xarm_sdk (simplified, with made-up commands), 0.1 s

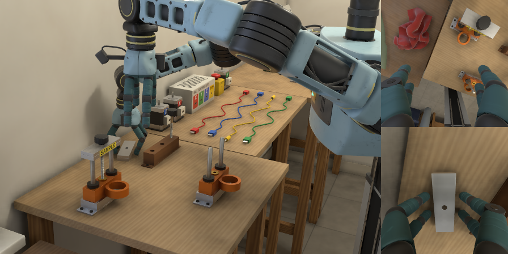R 614 -287 868, 0 -1 -100, -100 5 0, 50, tips 19 -33 131, 19 33 131, -19 33 131, -19 -33 131. L 524 111 1131, 0 0 -100, 0 -100 0, 112, tips 19 66 131, 19 -66 131, -19 -66 131, -19 66 131. Base. Camera 404 1100 1477, 1 -93 -36, -100 -3 4
right.set_servo_cartesian([614.4, -286.8, 868.1, -180.0, -0.4, -92.7])
right.set_gripper_position(377)
right.move_thumb(18.6, -32.8, 130.8)
right.move_index(18.6, 33.0, 130.7)
right.move_middle(-18.6, 33.3, 130.9)
right.move_ring(-18.6, -33.0, 130.9)
left.set_servo_cartesian([523.9, 111.0, 1130.8, -180.0, 0.1, 0.0])
left.set_gripper_position(850)
left.move_thumb(18.6, 66.1, 131.0)
left.move_index(18.6, -66.1, 131.1)
left.move_middle(-18.6, -66.1, 131.1)
left.move_ring(-18.6, 66.1, 131.0)
base.move(0.0, 0.0, 0.0)

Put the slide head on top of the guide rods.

right.set_servo_cartesian([614.4, -287.0, 867.8, -179.9, -0.4, -92.7])
right.set_gripper_position(346)
right.move_thumb(18.6, -27.3, 130.7)
right.move_index(18.6, 27.7, 130.7)
right.move_middle(-18.6, 27.8, 130.9)
right.move_ring(-18.6, -27.6, 130.9)
left.set_servo_cartesian([523.9, 111.0, 1130.8, -180.0, 0.2, 0.0])
base.move(-0.1, 0.0, 0.0)
